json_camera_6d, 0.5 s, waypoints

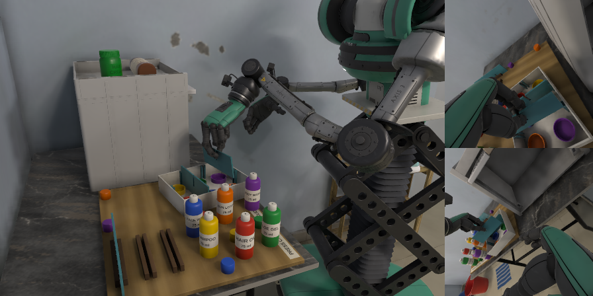R 138 -95 1096, 12 54 -83, -93 35 9, 96, tips 15 -12 123, 21 106 124, 4 106 125, -13 107 122, -28 104 102. L -16 11 869, -1 95 30, 84 -15 52, 0, tips 14 -40 123, 24 -52 125, 6 -53 125, -10 -43 56, -22 -41 51. Base. Camera 1146, 1 -93 -37
{"right": {"position": [0.138, -0.095, 1.096], "rotation": [-0.340, -0.766, -0.545, -0.933, 0.349, 0.091], "gripper": 0.096, "thumb": [0.015, -0.012, 0.123], "index": [0.021, 0.106, 0.124], "middle": [0.004, 0.106, 0.125], "ring": [-0.013, 0.107, 0.122], "little": [-0.028, 0.104, 0.102]}, "left": {"position": [-0.016, 0.011, 0.869], "rotation": [-0.545, -0.257, 0.798, 0.838, -0.154, 0.523], "gripper": 0.000, "thumb": [0.014, -0.040, 0.123], "index": [0.024, -0.052, 0.125], "middle": [0.006, -0.053, 0.125], "ring": [-0.010, -0.043, 0.056], "little": [-0.022, -0.041, 0.051]}, "base": [0.000, 0.000, 0.000]}

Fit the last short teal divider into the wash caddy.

{"right": {"position": [0.138, -0.095, 1.096], "rotation": [-0.340, -0.766, -0.545, -0.933, 0.349, 0.091], "gripper": 0.096, "thumb": [0.015, -0.012, 0.123], "index": [0.021, 0.106, 0.124], "middle": [0.004, 0.106, 0.125], "ring": [-0.013, 0.107, 0.122], "little": [-0.028, 0.104, 0.102]}, "left": {"position": [-0.018, 0.023, 0.874], "rotation": [-0.558, -0.259, 0.788, 0.823, -0.055, 0.565], "gripper": 0.000, "thumb": [0.021, -0.078, 0.101], "index": [0.018, -0.030, 0.113], "middle": [0.005, -0.033, 0.113], "ring": [-0.010, -0.043, 0.056], "little": [-0.021, -0.041, 0.051]}, "base": [0.000, 0.000, 0.000]}
